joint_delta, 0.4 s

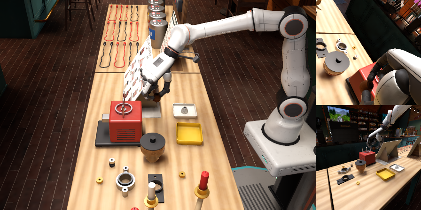R joints 26 9 101 22 56 -84, 624 -148 998, 2 -1 -100, 92 38 2, 14, tips 24 40 156, 26 88 157, 9 64 89, -15 61 79, -31 60 72. Torso joints 429. Base. Camera 884 919 1780, -20 -78 -60, -97 22 4

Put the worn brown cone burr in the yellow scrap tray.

R530450659584464351486t502515494i502486493m500500500r500501500l501499501 B500500500
